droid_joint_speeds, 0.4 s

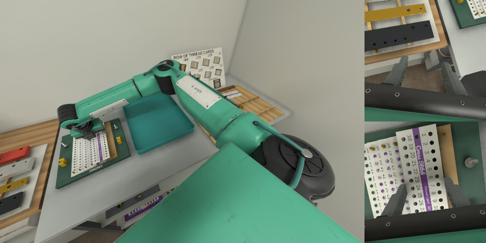R joints 94 7 -105 81 -106 74 88, 675 45 852, 36 -5 -93, -17 -99 -1, 67. L joints 63 101 -69 126 -81 45 -13, 467 434 932, 50 -35 -79, -57 -82 0, 60. Torso joints 554. Base. Head -39 46. Camera 116 -48 1346, 53 -44 -72, -63 -77 0

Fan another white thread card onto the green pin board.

[-0.02, 0.00, -0.01, -0.01, -0.02, -0.02, 0.00, 0.47, 0.00, 0.00, 0.00, 0.00, 0.00, 0.00, 0.00, 0.45, 0.000, 0.000, 0.000, 0.000, 0.00, 0.00]
